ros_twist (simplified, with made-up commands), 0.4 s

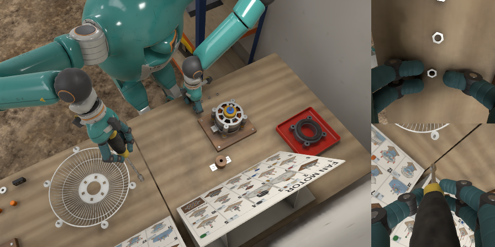R 439 -371 261, 35 0 -94, -52 83 -19, 15, tips 0 -17 145, 12 15 146, -12 16 146. L 342 -29 1, -1 -1 -100, 97 -23 -1, 20, tips 0 19 130, 12 -18 131, -12 -17 131. Base. Camera 762 -419 930, -36 30 -88, 68 73 -3

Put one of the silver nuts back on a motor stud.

right_twist: {linear: {x: 0.000, y: 0.000, z: 0.000}, angular: {x: 0.00, y: 0.00, z: 0.00}}
right_gripper: {position: 0.000}
right_thumb: {thumb_x: 0.000, thumb_y: 0.000, thumb_z: 0.000}
right_index: {index_x: 0.000, index_y: 0.000, index_z: 0.000}
right_middle: {middle_x: 0.000, middle_y: 0.000, middle_z: 0.000}
left_twist: {linear: {x: 0.004, y: -0.005, z: 0.028}, angular: {x: 0.00, y: 0.00, z: 0.00}}
left_gripper: {position: 0.020}
left_thumb: {thumb_x: 0.000, thumb_y: 0.000, thumb_z: 0.000}
left_index: {index_x: 0.000, index_y: 0.000, index_z: 0.000}
left_middle: {middle_x: 0.000, middle_y: 0.000, middle_z: 0.000}
cmd_vel: {linear: {x: 0.000, y: 0.000}, angular: {z: 0.000}}
